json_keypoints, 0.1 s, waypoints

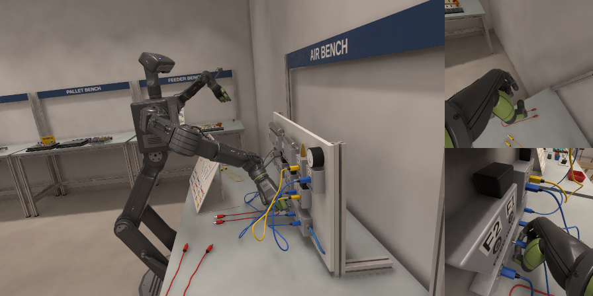R 537 -450 65, 51 3 -86, -3 -100 -5, 2, tips 18 34 106, 19 57 108, 7 45 64, -10 43 57, -21 41 52. L 406 442 411, 56 -40 -73, -21 -92 34, 14, tips 17 -27 106, 18 -67 108, 6 -43 74, -9 -41 66, -22 -39 60. Base. Camera 332 -1334 554, -1 97 -25, 99 -2 -11
{"right": {"points": [475.6, -453.9, 168.0, 537.6, -439.1, 65.7, 537.0, -460.9, 64.5], "thumb": [17.8, 33.9, 106.2], "index": [18.8, 57.1, 108.0], "middle": [6.7, 44.5, 64.2], "ring": [-10.3, 42.7, 56.9], "little": [-21.5, 41.3, 52.0]}, "left": {"points": [338.9, 489.9, 498.3, 403.0, 426.9, 417.0, 409.9, 457.8, 405.5], "thumb": [17.5, -26.7, 106.3], "index": [17.6, -67.4, 107.9], "middle": [6.0, -43.3, 74.2], "ring": [-9.5, -40.7, 65.9], "little": [-21.5, -38.6, 59.9]}, "base": [0.0, 0.0, 0.000]}

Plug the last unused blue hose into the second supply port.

{"right": {"points": [483.4, -454.3, 169.8, 545.5, -440.2, 67.6, 545.0, -460.2, 66.5], "thumb": [19.8, 49.9, 97.1], "index": [21.8, 42.1, 98.0], "middle": [6.6, 44.5, 62.8], "ring": [-9.9, 42.3, 56.9], "little": [-21.7, 41.3, 52.2]}, "left": {"points": [338.9, 490.6, 497.9, 403.2, 427.5, 416.8, 410.1, 458.0, 405.4], "thumb": [17.6, -26.6, 106.9], "index": [17.6, -67.5, 107.9], "middle": [6.0, -43.3, 74.3], "ring": [-9.5, -40.8, 65.9], "little": [-21.4, -38.6, 60.0]}, "base": [-0.1, -0.1, 0.000]}
